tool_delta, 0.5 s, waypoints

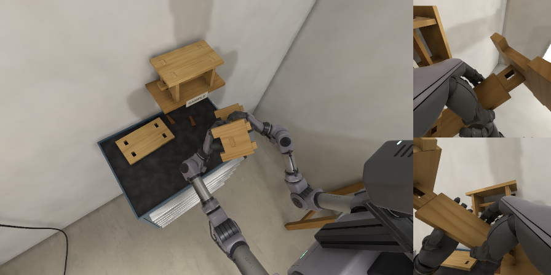R 203 759 455, -90 41 -18, -42 -64 64, 55, tips 14 13 124, 24 82 126, 5 83 125, -14 84 122, -34 76 110. L 181 723 399, 90 -40 17, 42 68 -60, 63, tips 15 -12 124, 24 -91 128, 5 -89 125, -15 -89 122, -36 -87 109. Base. Camera 1001, 10 88 46, 99 -11 0

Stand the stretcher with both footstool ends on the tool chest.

R484504484505495504485t507552480i498469493m500482496r501492499l500500500 L501513456497494494533t500522500i501486496m500483500r498483500l498487495 B500500500
